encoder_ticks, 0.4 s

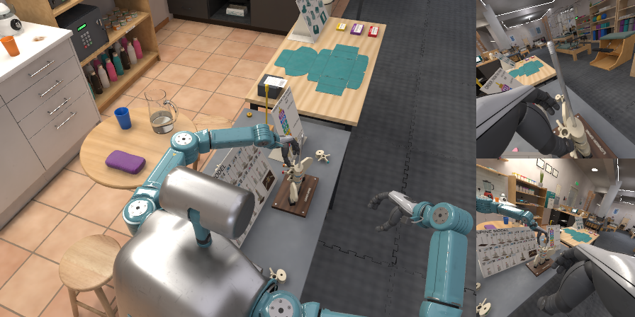R joints 114 73 -75 90 128 -79 -3, 489 -312 1117, -21 43 -88, 82 57 9, 58, tips 15 10 124, 24 83 125, 6 84 125. L joints 104 24 -95 68 70 -49 71, 719 89 934, 7 -39 -92, -99 -16 0, 60, tips 15 -9 125, 24 -84 126, 6 -84 126. Torso joints 220. Base. Camera -221 -384 1988, 55 44 -71, 60 -80 -4
3345,2874,1190,3075,3500,1152,2017,58,15,10,124,24,83,125,6,84,125,3228,2317,964,2822,2844,1493,2853,60,15,-9,125,24,-84,126,6,-84,126,220,0,0,2048

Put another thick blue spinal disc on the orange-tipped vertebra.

3345,2873,1189,3074,3500,1151,2017,59,14,10,124,24,83,125,6,83,125,3299,2454,1022,2921,2991,1430,2673,60,15,-9,125,24,-84,126,6,-84,126,220,0,0,2048
